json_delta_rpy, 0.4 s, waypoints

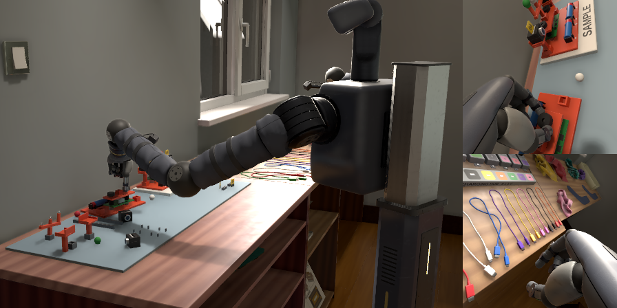R 572 -498 211, -4 -8 -100, 81 -59 1, 13, tips 15 27 124, 15 66 126, 7 44 74, -10 40 66, -22 39 60. L 689 337 75, 0 1 -100, -86 52 0, 8, tips 16 -30 124, 15 -62 125, 7 -44 66, -9 -40 58, -21 -40 53. Base. Camera -815 1218 551, 73 -65 -21, -66 -75 2

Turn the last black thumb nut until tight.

{"right": {"position": {"x": 0.1, "y": 0.0, "z": 0.0}, "grip": 0.12, "thumb": {"thumb_x": -0.1, "thumb_y": -0.2, "thumb_z": 0.0}, "index": {"index_x": 0.0, "index_y": 0.2, "index_z": 0.0}, "middle": {"middle_x": -0.1, "middle_y": -0.1, "middle_z": -0.2}, "ring": {"ring_x": 0.0, "ring_y": 0.1, "ring_z": 0.0}, "little": {"little_x": 0.3, "little_y": 0.0, "little_z": 0.0}}, "left": {"position": {"x": -0.2, "y": -1.1, "z": 3.0}, "rotation": {"roll": -0.1, "pitch": 0.0, "yaw": 0.1}, "grip": 0.11, "thumb": {"thumb_x": -0.1, "thumb_y": 2.5, "thumb_z": 0.2}, "index": {"index_x": 0.0, "index_y": -2.2, "index_z": 0.1}, "middle": {"middle_x": 0.0, "middle_y": 0.0, "middle_z": 1.0}, "ring": {"ring_x": 0.0, "ring_y": 0.4, "ring_z": 1.0}, "little": {"little_x": -0.1, "little_y": 0.4, "little_z": 0.2}}}
